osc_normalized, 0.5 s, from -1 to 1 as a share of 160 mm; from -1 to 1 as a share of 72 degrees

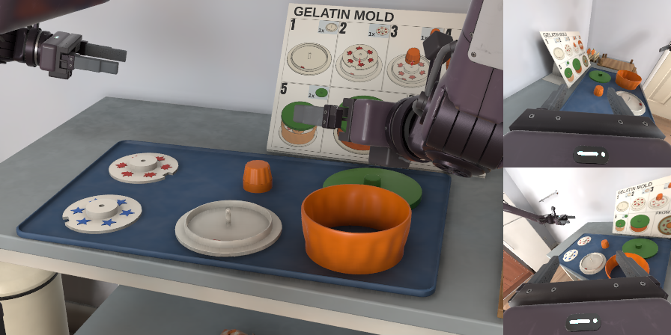R 327 -274 272, 53 81 -24, 77 -58 -26, 110. L 554 259 215, 46 -87 -19, -88 -48 5, 78. Base. Camera -477 -595 599, 79 45 -41, 48 -88 -2

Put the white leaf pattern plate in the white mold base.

[0.188, 0.369, -0.030, -0.234, -0.006, 0.142, -1.00, -0.046, -0.067, -0.040, 0.080, 0.108, 0.243, -0.42, 0.000, 0.000, 0.000]
